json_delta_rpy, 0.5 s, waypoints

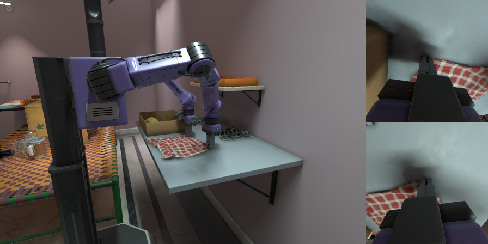R 523 -99 814, 0 0 -100, 8 -100 0, 4. L 491 110 815, 0 0 -100, 14 -99 0, 4. Base. Camera 57 -903 1191, 36 90 -26, 93 -37 -1

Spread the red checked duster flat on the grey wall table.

{"right": {"position": {"x": 0.2, "y": 4.5, "z": -1.2}, "rotation": {"roll": -0.1, "pitch": 0.1, "yaw": 0.0}, "grip": 0.07}, "left": {"position": {"x": 0.7, "y": -3.6, "z": -2.7}, "rotation": {"roll": -0.1, "pitch": 0.2, "yaw": 0.0}, "grip": 0.08}}
